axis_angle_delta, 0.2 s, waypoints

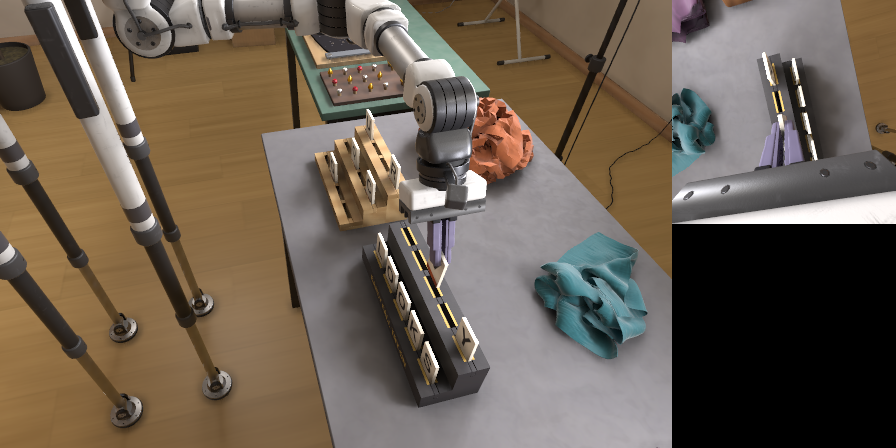R 566 -569 181, -4 -33 -94, -99 11 0, 5. Base. Camera 270 -933 710, 24 65 -72, 94 -34 0

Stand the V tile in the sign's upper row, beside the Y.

position: 0.4 -4.0 -0.7; rotation: 0.54 -0.83 0.10 0.9; gripper: 0.0
base: 0.0 0.0 0.0
